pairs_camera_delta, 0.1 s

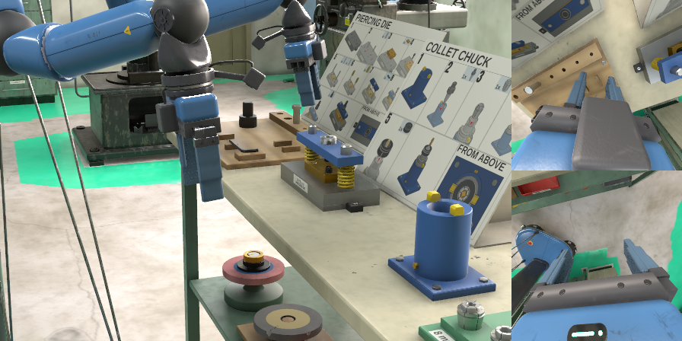R -72 17 1152, 11 97 23, 30 19 -93, 94. L 116 -154 1785, 19 94 28, -33 33 -88, 38. Base. Camera 489, 0 -96 -29

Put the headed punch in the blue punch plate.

R: position x=+0 y=+0 z=+0 | L: position x=-4 y=-10 z=+51 rotation rx=-0.5 ry=-10.4 rz=-5.3 | base forward=+0 left=+0 turn_left=+0.0
